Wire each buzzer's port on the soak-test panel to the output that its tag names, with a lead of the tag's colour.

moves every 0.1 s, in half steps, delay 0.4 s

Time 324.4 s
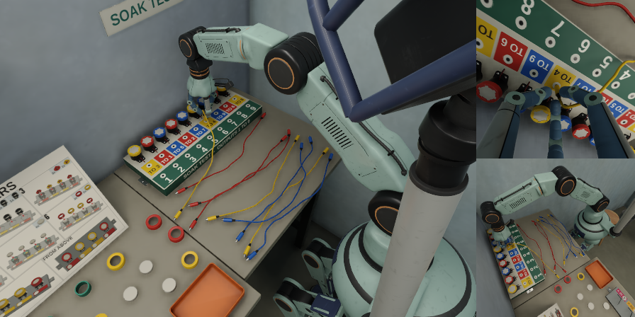C549 R466679450500600500438500422016t500484647i514508647m486508647e526595390

hold
Rt500505500i496498500m505497500
hold
Rt500505500i495498500
Rt500503499i495497498m505497498
Rt500510495i486492492m514492492
Rt500516491i479488485m521488485
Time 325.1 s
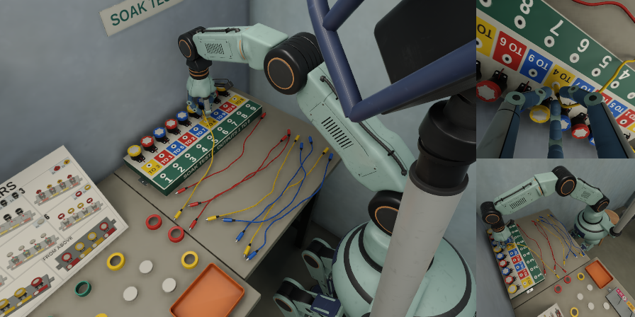C549 R466679450500600500438500422015t500485647i513507647m487508647e526595390

Ri480490486
Rt500508495i485493490m516493490
Rt500505497i488495493m513496493
hold
R498500499
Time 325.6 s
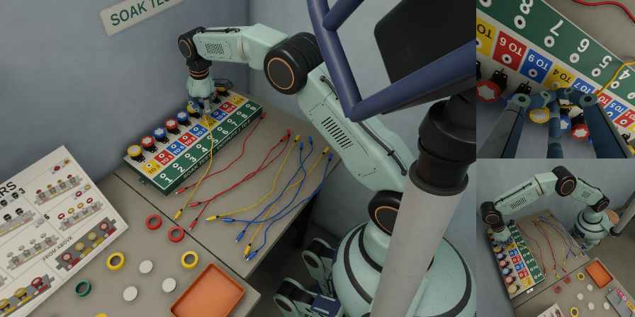C549 R466679450500600500438500422000t500494644i508503645m492502646e526595390

R498506499i487495493
R500510500
R502516501
R501518503
hold
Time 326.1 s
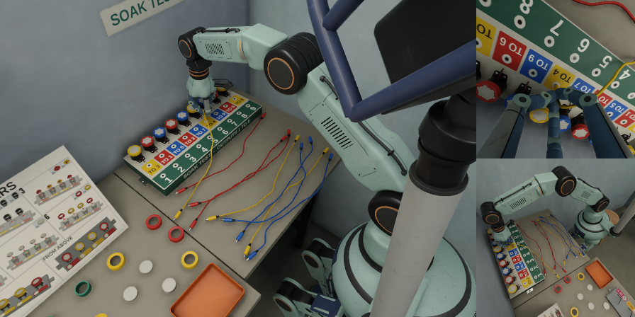C549 R466679450500600500438500422000t500495644i508502645m492501645e526595390

Rt500504498i489496494m512497494
Rt500500501i494499498m506500498
hold
Rt500501500m507499497
R503516503
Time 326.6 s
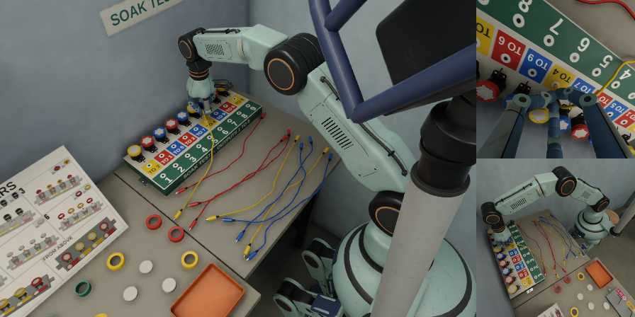C549 R466680450500600500438500422000t500495644i508502645m492501645e526595390

R504516506t500502499i492497497m509498496
R504516508t500501500i494498498m508499497
hold
hold
Rt500501499
hold
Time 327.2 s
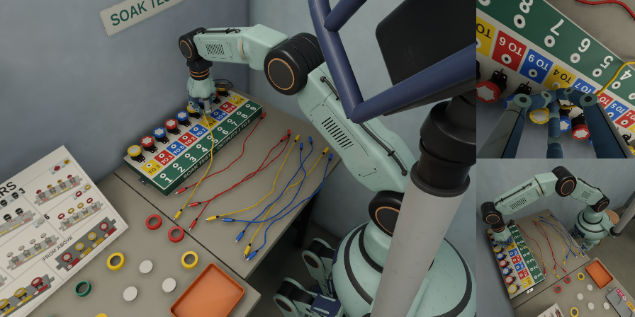C549 R466680450500600500438500422000t500495644i508503645m491502646e526595390

R501518503
R501520503
R501524503
hold
R502524501
hold
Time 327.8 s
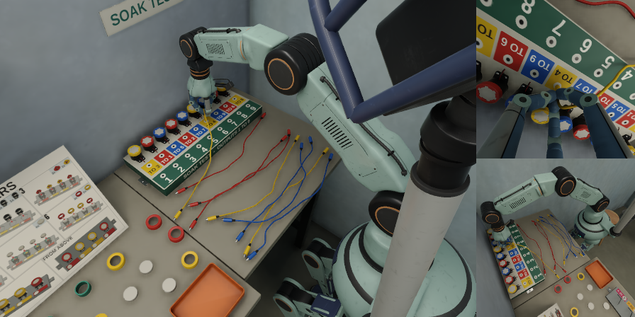C549 R467680451499600500438500422000t500494644i508503645m491502646e526596391

R499524502
hold
hold
R499512502
R500506500
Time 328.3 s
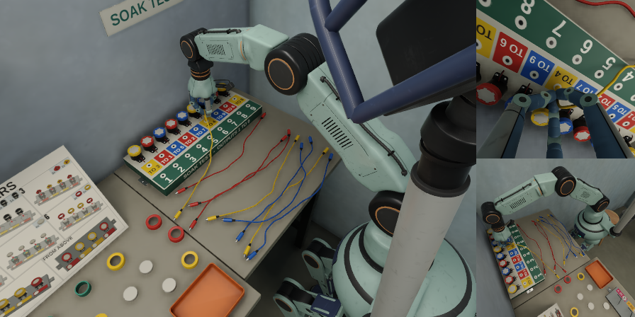C549 R467681451500600500438500422000t500494644i508503645m491502646e526596391

R500502500
R499498497t500502499i493497497m509498496
R499498497500500500500t500503499i491497496m510497495
Rt500504498i490496495m511497494
hold
Rt500503499i492497496m510498496
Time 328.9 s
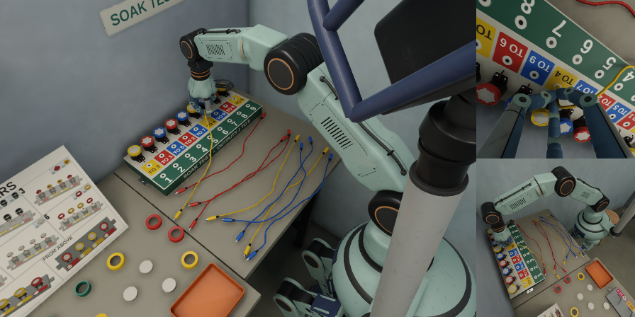C549 R467681451500600500438500422000t500494644i508503645m491502646e526596391

Rt500502499i493498497m508499496
R500498500t500501499i494498497
Rt500501500i494499498m507499497
Rt500500501i495499498m506500498
Rt500501500
Ri496499498
Rt500500499i496500499m505500499
Rt500499500i497500499m504501499
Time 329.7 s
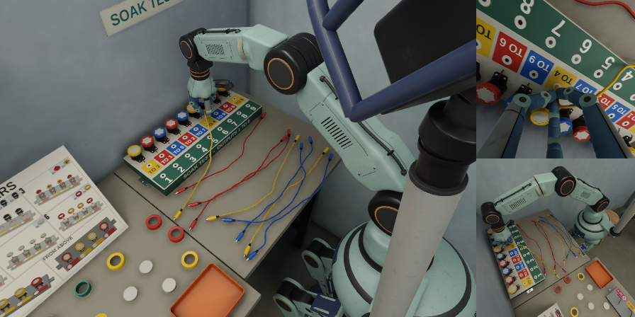C549 R467680450500600500438500422001t500493645i509503646m491502646e526595390

R500498500
Rt500499501i497500499
Rt500498502i499502500m501502500
Rt500498501m501502499
Rm502502499
Ri498501499m502502499
Ri497501499
Rm503501499
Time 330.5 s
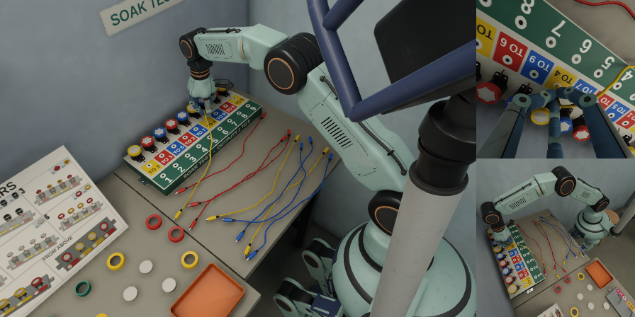C549 R467680450500600500438500422003t500492646i510504647m491503647e526595390

hold
R500498500
Ri496500499
Ri496500498
Rm504500498
hold
Rt500489499i508504499m492504499
hold
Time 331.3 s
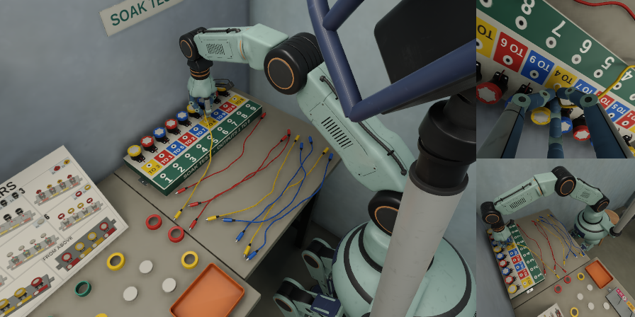C549 R467680450500600500438500422005t500491647i509505647m491505647e526595390

Rt500487500i508504499m492504499
Rt500490501i510506501m491506501
Ri506504501m492505501
Rm494504501
hold
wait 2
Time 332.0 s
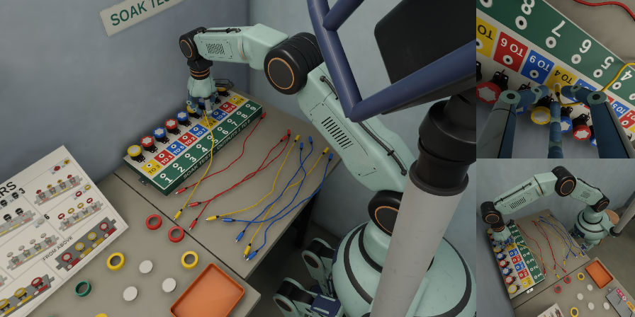C549 R467680450500600500438500422026t500477646i518510646m483510646e526595390

hold
R501488498t500493500i508505500m494504500
R503474497t500481500i518511500m484509500
R504450493500504500500t500474500i524514500m477513500
R503434484500510500500
R497430454500518500500
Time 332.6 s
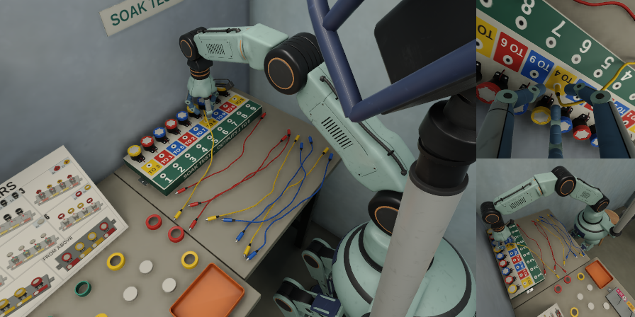C549 R467680450500600500438500422036t500473647i521512647m477514647e526595390

R489438427498526499500
R484456406498528499500
R480474398498528499500t500499500
R477486395497528501500
R475494394497528501500
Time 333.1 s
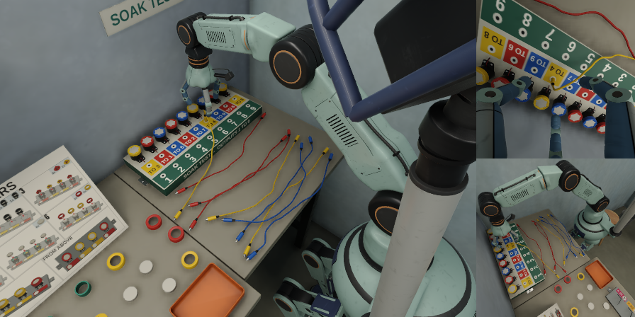C549 R467666446500600500432500427088t500447647i545526647m455526647e529588386

R476500392498528499500
R475502394498528499500
R474506396497528501500
R473514393496528501500
R474526396496528501500
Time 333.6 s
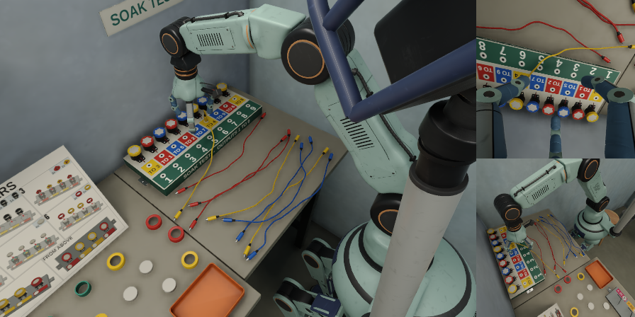C549 R461659418499600500415499447092t500446647i546527647m453527647e532575371

R477536401497528501500
R479546408498528499500
R479556414498526499500
R480560428497522501500
R486556442497518501500
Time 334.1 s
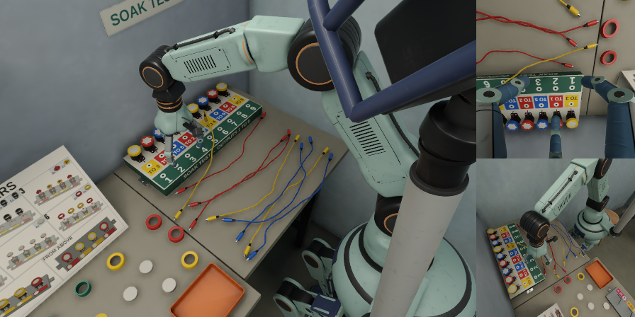C549 R454662389499600498404499472092t500446647i546527647m453527647e532571360

R491540463499510502500
R496528480
R498512493
R499504497498500499500
R500500500
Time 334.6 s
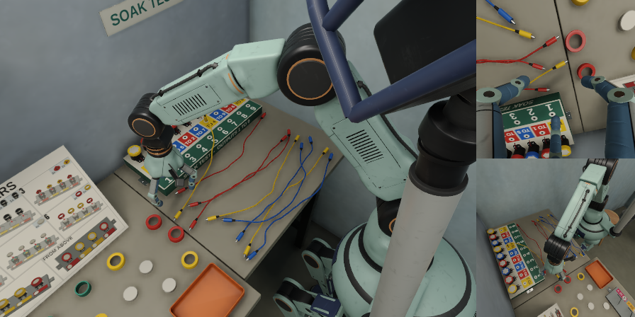C549 R449677368499600498400499494092t500446647i546527647m453527647e526573355

hold
hold
hold
Rt500521500i486491500m515492500
Ri487492501m514492501
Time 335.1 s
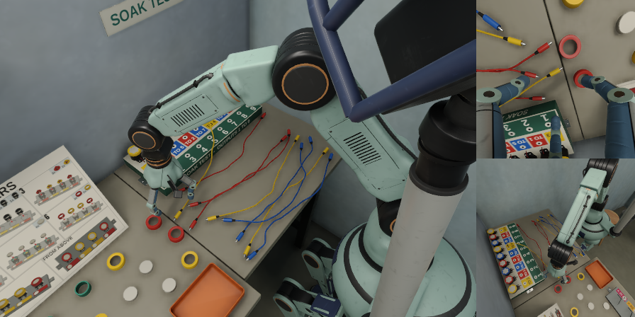C549 R448681365499600498400499496092t500446647i546527647m453527647e524574354

Rt500521500i487492501m513492501
Rt500513499i488493500m512493500
Ri487493499m512493499
Rm509495499
hold
hold
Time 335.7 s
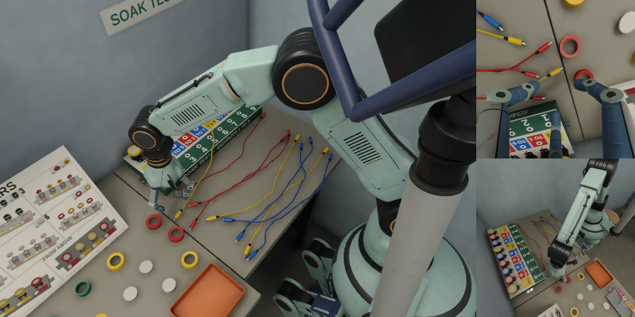C549 R449680365499600497400499495060t500466647i535520648m466520648e524574354

hold
R503508497
R505518491
R509532486
R512544485500502500500
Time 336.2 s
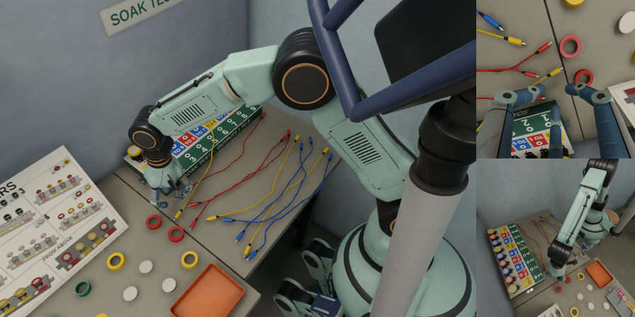C549 R449680365499600497400499495037t500473646i522513647m476514647e524574354

R511544487
R507538492
R504526495
R501516498
hold
